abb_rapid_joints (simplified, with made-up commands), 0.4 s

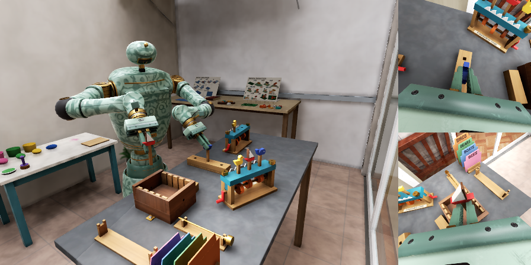R joints 96 48 -80 94 67 -82 -95, 703 -303 217, 74 -15 -66, -18 -98 1, 9. L joints 76 8 -73 88 56 -117 -59, 635 30 114, 70 18 -69, 25 -97 0, 11. Torso joints 234. Base. Camera 1375 -634 503, -73 61 -31, 65 76 -4
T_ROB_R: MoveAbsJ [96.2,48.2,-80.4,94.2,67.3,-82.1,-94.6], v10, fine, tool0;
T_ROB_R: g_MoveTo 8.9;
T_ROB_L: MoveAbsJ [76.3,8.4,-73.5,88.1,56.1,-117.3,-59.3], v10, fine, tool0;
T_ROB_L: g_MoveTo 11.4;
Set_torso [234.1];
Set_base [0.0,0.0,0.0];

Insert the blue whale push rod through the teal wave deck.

T_ROB_R: MoveAbsJ [97.1,42.7,-79.3,98.6,70.3,-80.0,-101.7], v300, fine, tool0;
T_ROB_R: g_MoveTo 0.0;
T_ROB_L: MoveAbsJ [80.6,10.9,-68.4,92.1,63.1,-120.5,-64.4], v150, fine, tool0;
T_ROB_L: g_MoveTo 0.3;
Set_base [-0.1,-0.1,0.0];
